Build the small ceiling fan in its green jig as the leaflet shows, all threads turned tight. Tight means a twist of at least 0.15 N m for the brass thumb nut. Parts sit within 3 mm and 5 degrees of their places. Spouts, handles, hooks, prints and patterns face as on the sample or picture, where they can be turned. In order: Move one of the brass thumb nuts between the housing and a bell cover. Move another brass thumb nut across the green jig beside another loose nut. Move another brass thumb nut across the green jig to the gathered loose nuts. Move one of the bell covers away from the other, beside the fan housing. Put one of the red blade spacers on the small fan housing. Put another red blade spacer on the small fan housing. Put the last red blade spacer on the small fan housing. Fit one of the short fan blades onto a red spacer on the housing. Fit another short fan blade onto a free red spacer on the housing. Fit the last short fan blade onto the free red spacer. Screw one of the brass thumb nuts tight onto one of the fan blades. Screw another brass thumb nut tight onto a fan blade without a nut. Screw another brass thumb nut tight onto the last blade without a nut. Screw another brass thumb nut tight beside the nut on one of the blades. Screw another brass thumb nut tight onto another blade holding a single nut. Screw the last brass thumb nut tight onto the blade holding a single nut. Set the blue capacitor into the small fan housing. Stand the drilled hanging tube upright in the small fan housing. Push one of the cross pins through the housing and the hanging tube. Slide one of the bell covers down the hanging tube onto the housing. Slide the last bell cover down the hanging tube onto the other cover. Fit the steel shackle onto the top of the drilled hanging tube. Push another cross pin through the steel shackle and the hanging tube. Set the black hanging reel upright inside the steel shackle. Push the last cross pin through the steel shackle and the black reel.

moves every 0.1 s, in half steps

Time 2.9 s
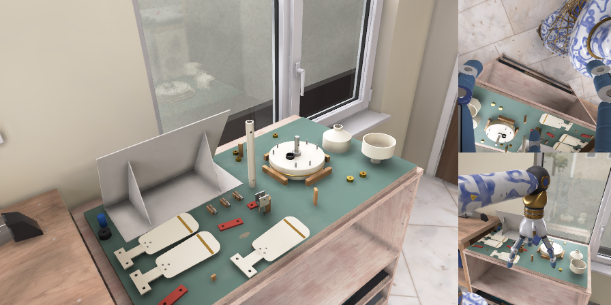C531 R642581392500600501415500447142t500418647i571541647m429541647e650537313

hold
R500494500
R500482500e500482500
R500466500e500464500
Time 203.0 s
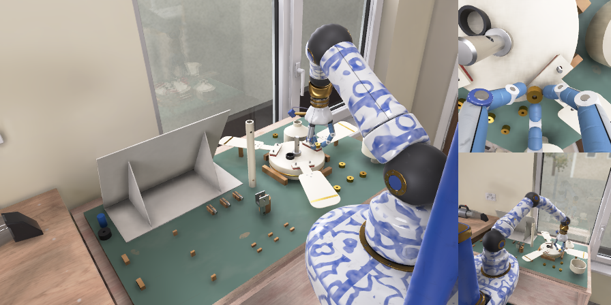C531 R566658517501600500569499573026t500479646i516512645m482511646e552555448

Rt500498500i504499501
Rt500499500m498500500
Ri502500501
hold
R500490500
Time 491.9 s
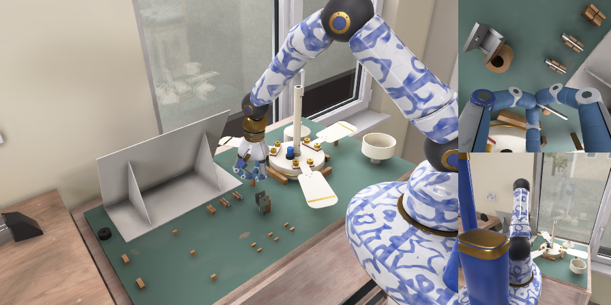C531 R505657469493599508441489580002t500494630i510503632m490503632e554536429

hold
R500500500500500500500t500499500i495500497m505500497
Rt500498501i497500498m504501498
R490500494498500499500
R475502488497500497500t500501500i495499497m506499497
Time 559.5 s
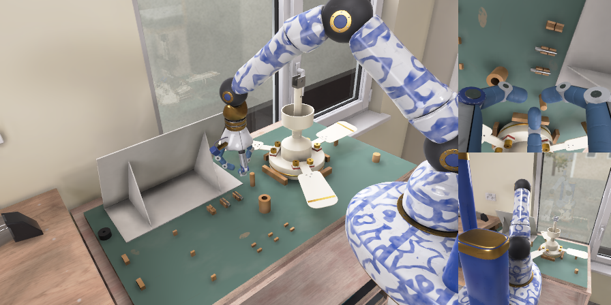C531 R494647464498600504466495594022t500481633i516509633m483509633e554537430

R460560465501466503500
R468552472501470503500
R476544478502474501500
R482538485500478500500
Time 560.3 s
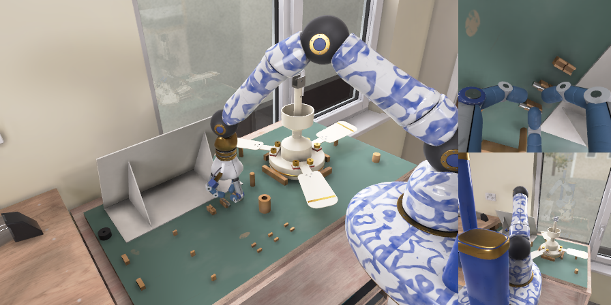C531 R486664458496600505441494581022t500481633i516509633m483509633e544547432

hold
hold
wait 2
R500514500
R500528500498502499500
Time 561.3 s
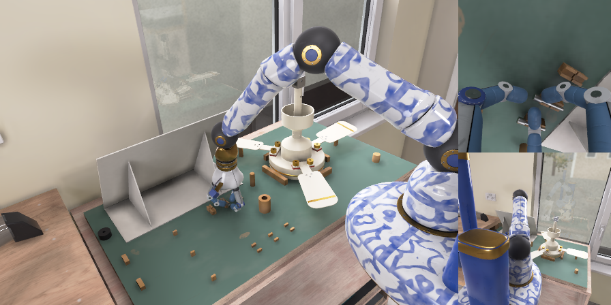C531 R486673458497600504442495581022t500481633i516509633m483509633e541553433

R500512500
hold
hold
Rt500505500i495498500m505498500
hold
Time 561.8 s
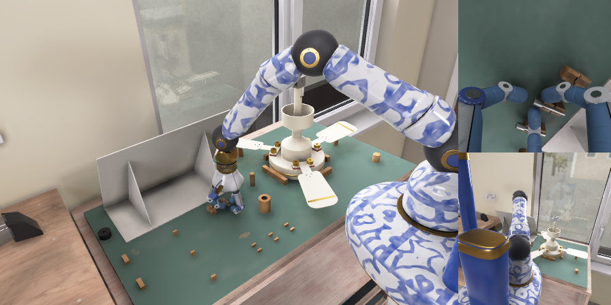C531 R486675458497600504442494581020t500482633i516509633m484509633e540554434

Rt500505500i495497500m505498500
Rt500505500i495497500m501500500
Rt500504500i495497500
Rt500505500i495497500
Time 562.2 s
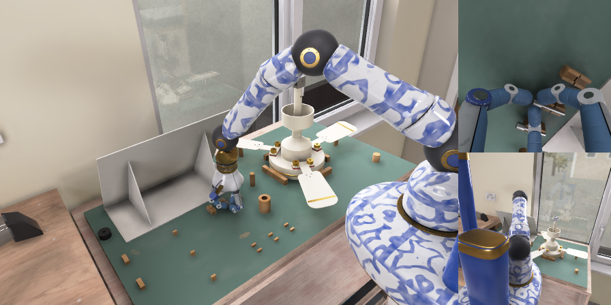C531 R486675458497600504442494581010t500489633i510505633m487508633e540554434

Rt500505499i499500499
Rt500505500
Rt500501499i496499498m502499499
Rt500501498i493496496m505497497
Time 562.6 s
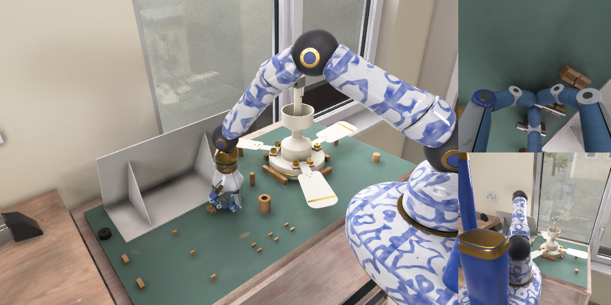C531 R486675458497600504442494581007t500493633i510505633m486508633e540554433

Rt500502497i492496495m507496495
Ri493497496m506498497
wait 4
R502500501
hold
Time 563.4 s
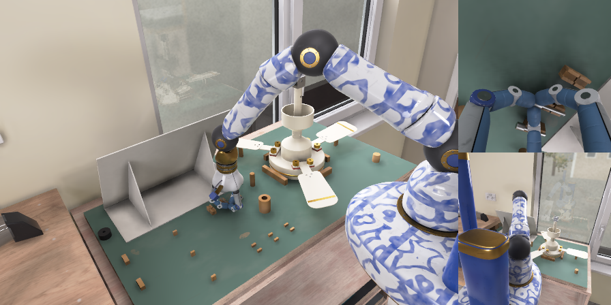C531 R486675458497600504442494581004t500493632i509504633m488506632e540554434

hold
R504484501t500503498i492497495m506499496
R507466503m507499496
R521452508i491496495
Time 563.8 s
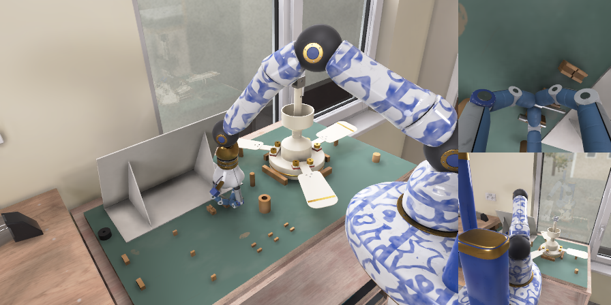C531 R487670458497600505442494581004t500493632i508504633m488506632e542552433

R535444516t500502499i494498496m505499497
R553438523502500501500
R568436529
R576436532500502500500t500502498i493498496m506499496
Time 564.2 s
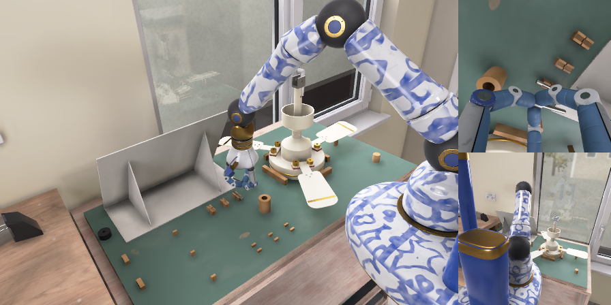C531 R497659462496600506442493581004t500493632i508504633m488506632e552540433

R577438534500502500500t500503498m507498496
R579438533i492497495
R579440533t500503498m508498495
R581442536
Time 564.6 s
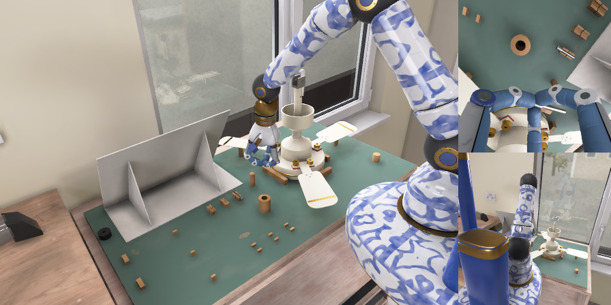C531 R516644471495600506443492582004t500493631i508504633m488506632e567529432

R581442536500502500500
R581442536
R581442534501500498500
R581442536501500498500
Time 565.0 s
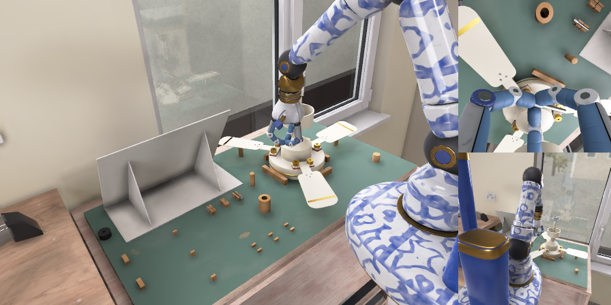C531 R532633477495600507444492582004t500493631i508504633m488507632e581521428

R578442537i491497495
R576444536
R572448536502502501500
R562452535
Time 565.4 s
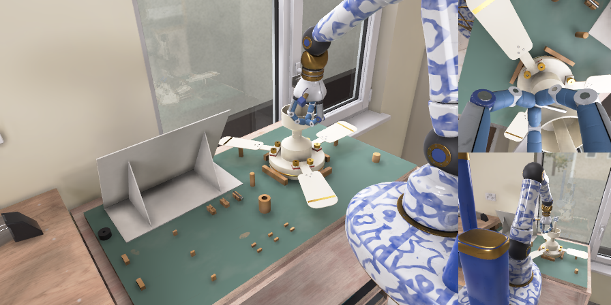C531 R550620486494600508444490583004t500493632i508504633m488507632e591517423

R553458534t500502499i493498496m507498496
R539466532501500498500t500501499m506499496
R528472532i494499496
R514480529i493498496
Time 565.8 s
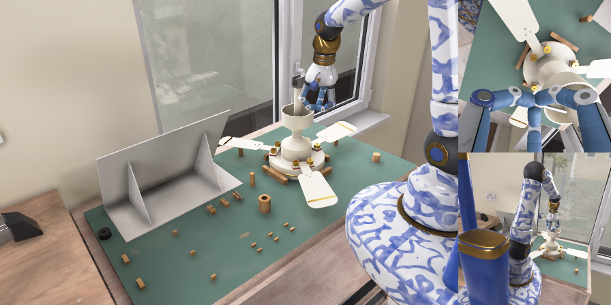C531 R557613492494600508444490582004t500493632i508504633m488507632e594516422

R502490522
R499496513
hold
hold
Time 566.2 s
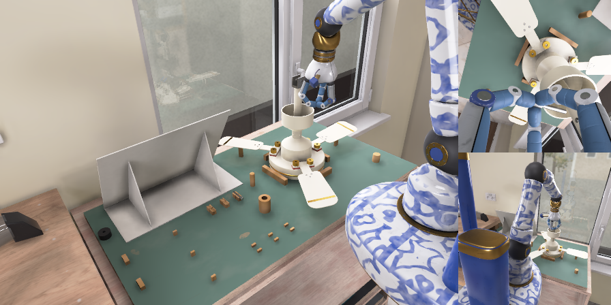C531 R558612495495600508444490583004t500492632i508504633m488507632e594516423

hold
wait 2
R497498501500502500500
R496496505502504501500
R493496506502506501500
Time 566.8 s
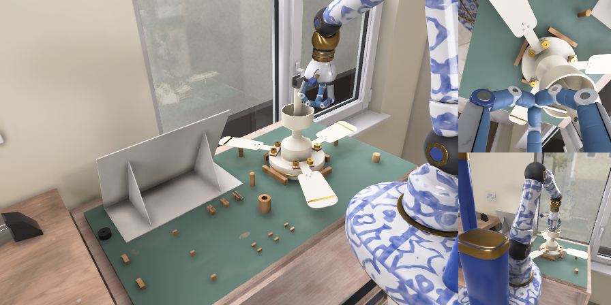C531 R557612495495599509446490583004t500492632i508504633m488507632e594516424

R494494504499506502500
R494494504499506502500
R495494507500506500500
R493496506
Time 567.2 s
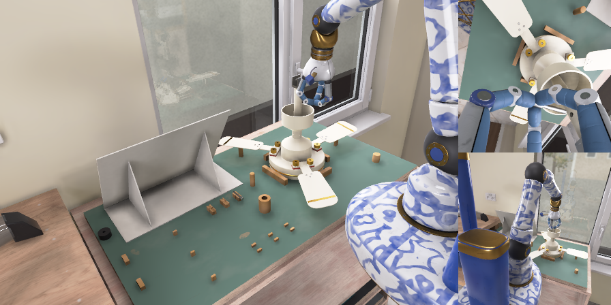C531 R556611496494599509449490585004t500492632i508504633m488507632e593517424

R493498508500502500500
R495500509
R495500509
R495500509
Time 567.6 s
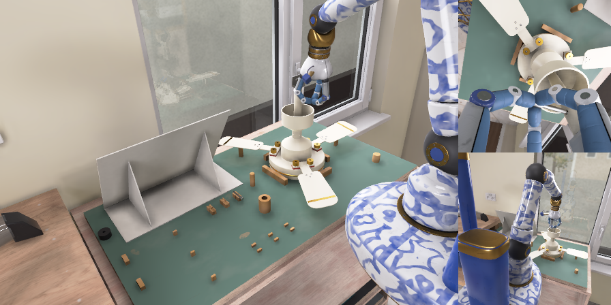C531 R555611498495599509450490586004t500492632i508504633m488507632e592517426

R493500508
R495500509
R495500509
R495500509
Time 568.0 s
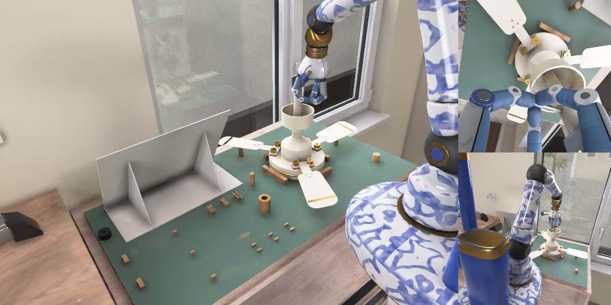C531 R554611500495599509450490586004t500492632i508504633m488507632e591518428

R493500508
R495498509
R494498510
R495500509502500501500
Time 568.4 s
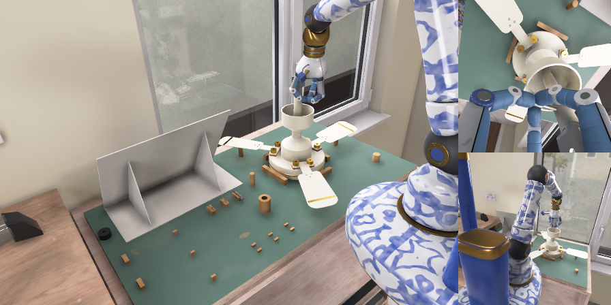C531 R552610502495599509450490586004t500493632i508504633m488507632e591519429

R495500509505500504500
R495500509509500505500
R495500507510500506500i492499495
R495500507512500509500t500501500i492499496
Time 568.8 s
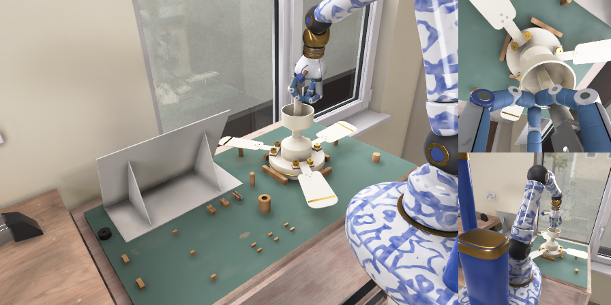C531 R551611504492599513451485586004t500493632i508504633m488507632e591518428

R495498509512500509500
R495498509512500509500m507499496
R495500509512500509500
R496500505509500505500
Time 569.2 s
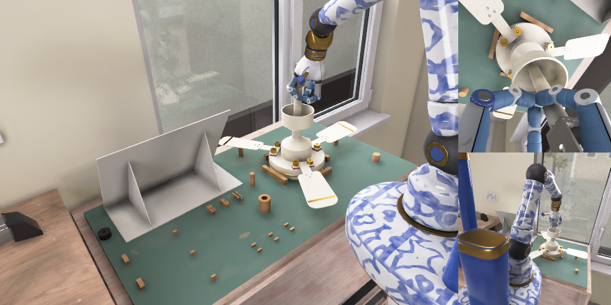C531 R550611506486597521452475584005t500493632i508504633m488507632e593517426

hold
R499498502502500501500
hold
hold
